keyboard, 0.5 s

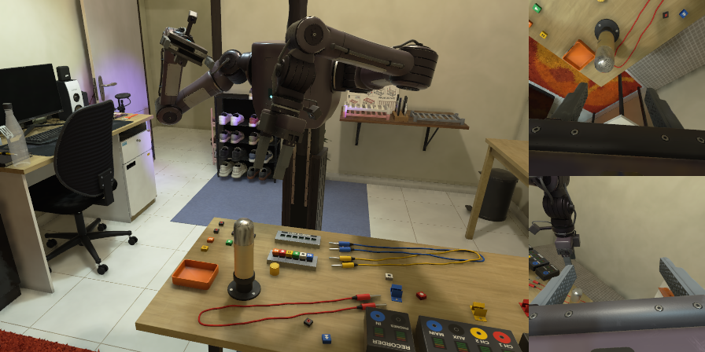R -192 65 979, 30 9 -95, -85 -43 -31, 110. L 13 283 736, -26 95 -20, 51 -5 -86, 75. Base. Camera 607, 1 38 93, 100 -1 0

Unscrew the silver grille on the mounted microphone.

R> a1 w1 L> a44 f31 s8 i11 q1 l13
